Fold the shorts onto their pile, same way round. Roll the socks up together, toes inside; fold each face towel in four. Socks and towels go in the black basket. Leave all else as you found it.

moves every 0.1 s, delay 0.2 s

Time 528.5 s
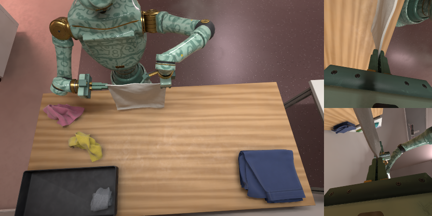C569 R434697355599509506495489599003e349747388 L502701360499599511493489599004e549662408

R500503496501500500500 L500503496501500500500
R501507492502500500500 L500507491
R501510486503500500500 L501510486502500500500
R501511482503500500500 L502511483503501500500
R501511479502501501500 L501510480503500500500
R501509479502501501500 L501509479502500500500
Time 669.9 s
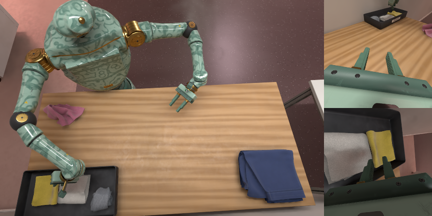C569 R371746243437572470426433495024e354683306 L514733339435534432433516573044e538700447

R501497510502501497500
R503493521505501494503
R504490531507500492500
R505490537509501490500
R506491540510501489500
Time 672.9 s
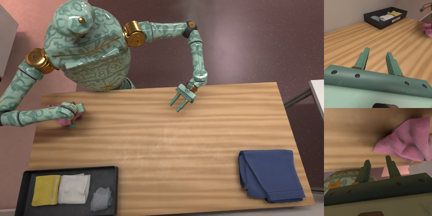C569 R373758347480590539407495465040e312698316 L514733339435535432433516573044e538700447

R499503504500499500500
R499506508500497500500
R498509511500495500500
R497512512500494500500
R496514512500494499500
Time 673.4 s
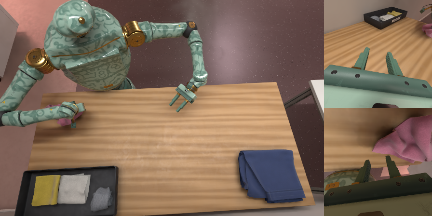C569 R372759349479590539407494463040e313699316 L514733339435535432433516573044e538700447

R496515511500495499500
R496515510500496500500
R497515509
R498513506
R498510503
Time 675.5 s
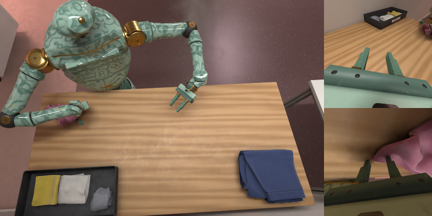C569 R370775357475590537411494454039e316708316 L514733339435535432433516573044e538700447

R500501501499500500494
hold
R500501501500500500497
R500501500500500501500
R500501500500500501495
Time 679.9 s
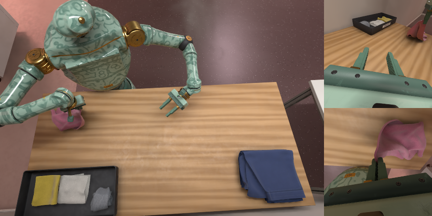C569 R386735341492598517408499460003e321686311 L500733333424528441441510580047e534719438

R517473486496501495500 L489500496500502502500
R516473486496501496500 L490500496500502502500
R516472487495502495500 L489500496500503502500
R516472487495502495500 L489500497500503502500
R516472487496501495500 L489499496500502502500
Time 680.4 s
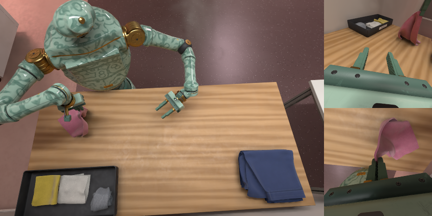C569 R395721333500600509408503462003e326677310 L494733331421526445445508583047e533722434

R516472487496501495500 L489499496500502502500
R515472487495501495500 L488500496500503502500
R515472487495501494500 L488500496500503502500
R515472487495502494500 L489499496500503502500
R516471486495502495500 L488499497500503502500
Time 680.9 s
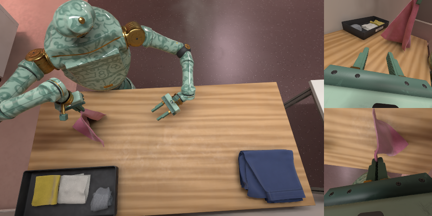C569 R404705326509600500407508463003e330669310 L488733329417523449449506586047e531726429

R516472487495501495500 L489499497500502502503
R516472487495501494500 L488500496500502502500
R515471486495502494500 L488500496500503502500
R515471486495502495500 L488500496500503502500
R516472487495501495500 L489500496501503502500
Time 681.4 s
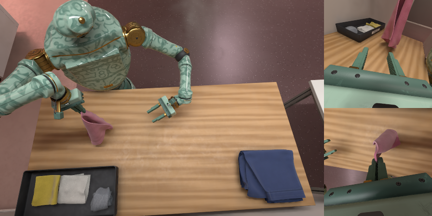C569 R412691319518598491407514465003e335661312 L482733327414520453453503588050e530729425

R516472487494501494500 L488500496501503502500
R515471486494501494500 L488499496500502502500
R515471486495502495500 L487499496500502502500
R515472487495502495500 L488499496500503502500
R512478490496501495500 L491500496
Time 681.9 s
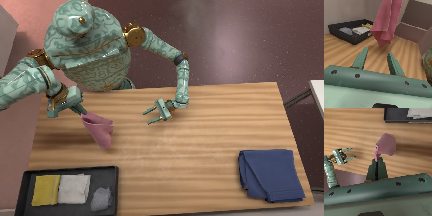C569 R421675311527595482408519465003e340653314 L475733324411516458458501591050e527732419

R508485493497500496500 L494500498500501501500
R504492497 L496500500
hold
hold
L500499500
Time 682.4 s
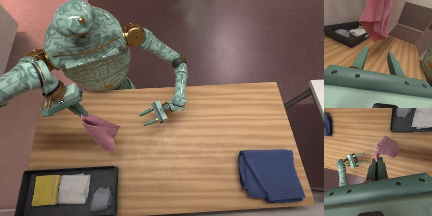C569 R426666306532591476409523466003e344648316 L471733322409514461461500592050e526734416

hold
hold
hold
hold
hold
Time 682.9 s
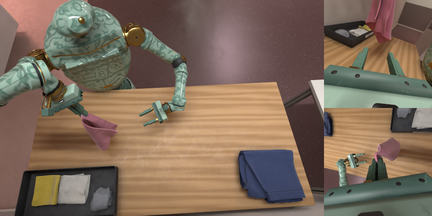C569 R426666306533591476409523466003e344648316 L471733322409514461461500592050e526734416

hold
hold
hold
hold
hold
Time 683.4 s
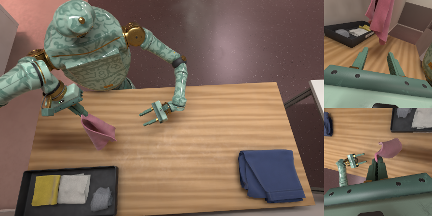C569 R426666306532591476409523466003e344648316 L471733322409514461461500592050e526734416

hold
hold
hold
hold
hold
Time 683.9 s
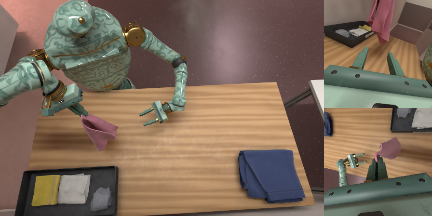C569 R426666306532591476409523466003e344648316 L471733322409514461461500592050e526734416

hold
hold
hold
hold
hold
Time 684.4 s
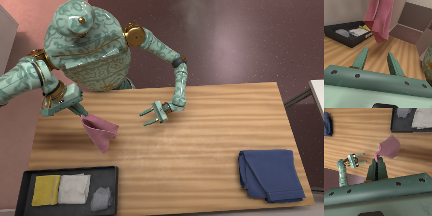C569 R426666306532591476409523466003e344648316 L471733322409514461461500592050e526734416

hold
hold
hold
hold
hold
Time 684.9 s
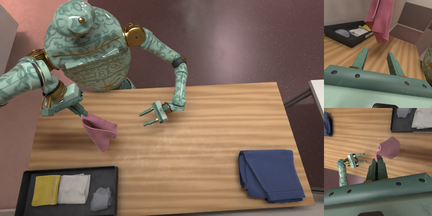C569 R426666306532591476409523466003e344648316 L471733322409514461461500592050e526734416

hold
hold
hold
hold
hold
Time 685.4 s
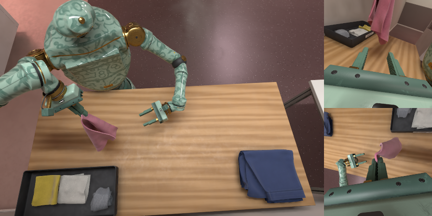C569 R426666306532591476409523466003e344648316 L471733322409514461461500592050e526734416

hold
hold
hold
hold
hold
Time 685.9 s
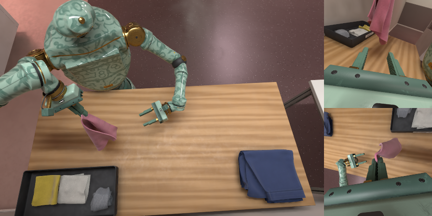C569 R426666306532591476409523466003e344648316 L471733322409514461461500592050e526734416

hold
hold
hold
hold
hold
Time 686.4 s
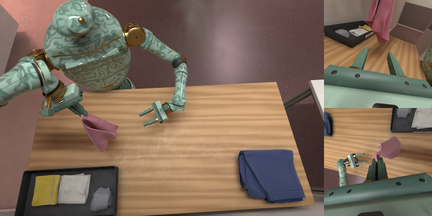C569 R426666306532591476409523466003e344648316 L471733322409514461461500592050e526734416

hold
hold
hold
hold
hold
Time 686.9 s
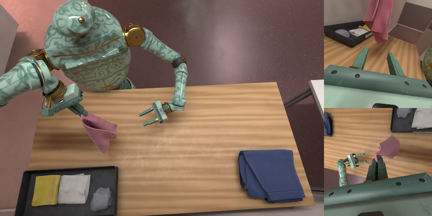C569 R426666306532591476409523466003e344648316 L471733322409514461461500592050e526734416

hold
hold
hold
hold
hold
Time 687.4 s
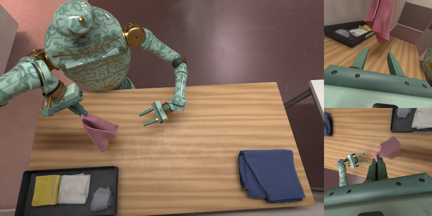C569 R426666306532591476409523466003e344648316 L471733322409514461461500592050e526734416

hold
hold
hold
hold
hold
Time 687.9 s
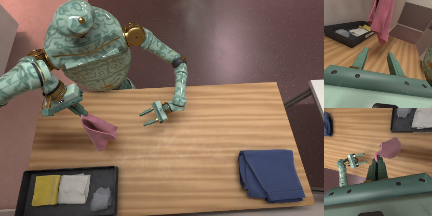C569 R426666306532591476409523466003e344648316 L471733322409514461461500592050e526734416

hold
hold
hold
hold
hold
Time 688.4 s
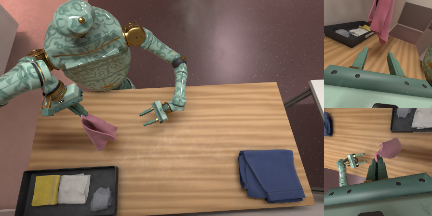C569 R426666306532591476409523466003e344648316 L471733322409514461461500592050e526734416

hold
hold
hold
hold
hold
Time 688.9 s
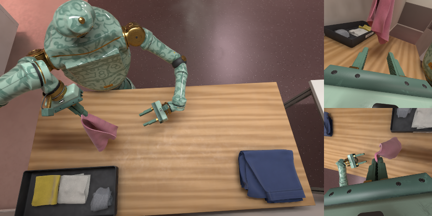C569 R426666306532591476409523466003e344648316 L471733322409514461461500592050e526734416

hold
hold
hold
hold
hold
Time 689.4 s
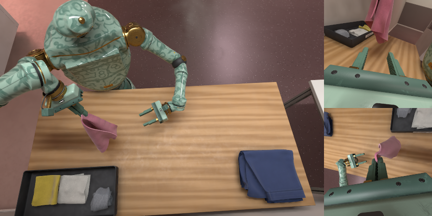C569 R426666306532591476409523466003e344648316 L471733322409514461461500592050e526734416

hold
hold
hold
hold
hold
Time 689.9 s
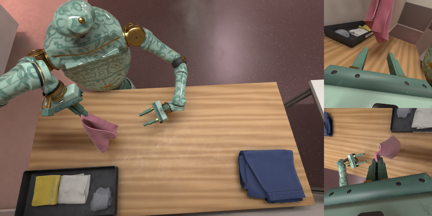C569 R426666306532591476409523466003e344648316 L471733322409514461461500592050e526734416

hold
hold
hold
hold
hold
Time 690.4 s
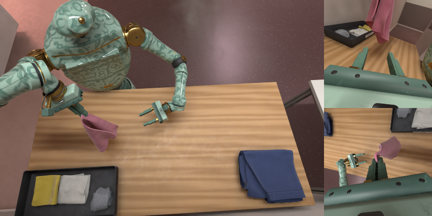C569 R426666306532591476409523466003e344648316 L471733322409514461461500592050e526734416

hold
hold
hold
hold
hold
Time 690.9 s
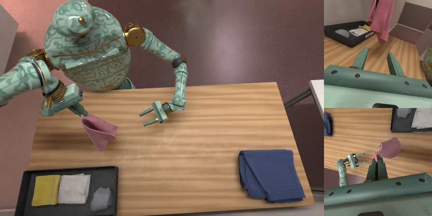C569 R426666306532591476409523466003e344648316 L471733322409514461461500592050e526734416

hold
hold
hold
hold
hold
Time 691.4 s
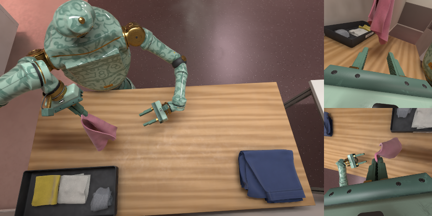C569 R426666306532591476409523466003e344648316 L471733322409514461461500592050e526734416

hold
hold
hold
hold
hold
